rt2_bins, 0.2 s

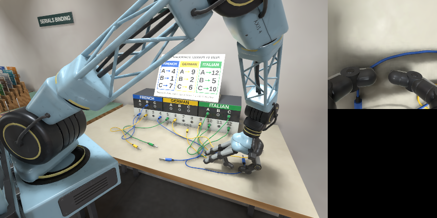R 602 -293 10, -9 16 -98, -42 89 18, 17, tips 0 -21 158, 30 124 157, 0 19 160, -30 125 157. Base. Camera 5 -466 501, 66 66 -36, 70 -72 -2

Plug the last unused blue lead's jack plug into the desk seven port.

0 114 121 128 128 128 128 224 128 128 128 128 128 128 128 128 128 128 128 128 128 128 128
